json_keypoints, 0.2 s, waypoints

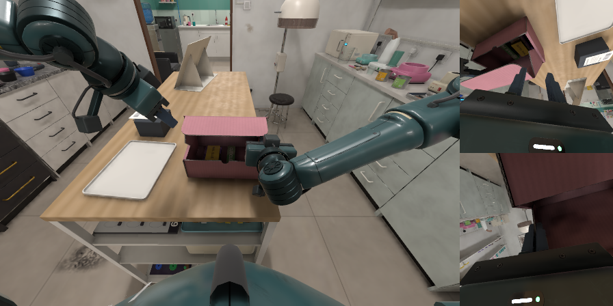R 495 -98 966, 96 -5 -28, 6 100 3, 3. L 458 153 1062, 54 -19 -82, 59 78 22, 40. Base. Head 0 41. Camera 113 0 1251, 75 0 -66, 0 -100 0
{"right": {"points": [380.0, -92.4, 999.2, 494.4, -109.7, 965.7, 495.8, -87.2, 966.3]}, "left": {"points": [393.1, 175.0, 1159.9, 476.0, 175.8, 1068.2, 440.8, 129.4, 1055.3]}, "base": [0.0, 0.0, 0.000], "head": [-0.001, 0.719]}

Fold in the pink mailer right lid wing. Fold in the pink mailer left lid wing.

{"right": {"points": [379.8, -92.3, 998.8, 494.4, -110.3, 965.6, 495.8, -86.8, 966.3]}, "left": {"points": [404.1, 167.9, 1178.3, 481.7, 166.3, 1081.4, 437.1, 123.1, 1067.3]}, "base": [-0.1, -0.2, 0.000], "head": [-0.003, 0.719]}
